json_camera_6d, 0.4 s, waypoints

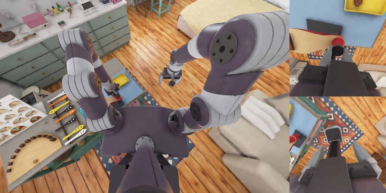R 153 -95 635, 0 36 93, 100 2 -1, 94. L -249 -20 820, 0 36 93, 83 -52 20, 37. Base. Camera 1778, 0 -36 -93
{"right": {"position": [0.153, -0.095, 0.635], "rotation": [0.021, -0.931, 0.363, 1.000, 0.020, -0.008], "gripper": 0.094}, "left": {"position": [-0.249, -0.020, 0.820], "rotation": [-0.560, -0.774, 0.296, 0.829, -0.523, 0.199], "gripper": 0.037}, "base": [0.000, 0.000, 0.000]}

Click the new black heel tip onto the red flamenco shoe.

{"right": {"position": [0.154, -0.095, 0.634], "rotation": [0.021, -0.931, 0.364, 1.000, 0.020, -0.007], "gripper": 0.094}, "left": {"position": [-0.248, -0.016, 0.829], "rotation": [-0.560, -0.774, 0.295, 0.828, -0.524, 0.200], "gripper": 0.027}, "base": [0.000, 0.000, 0.000]}
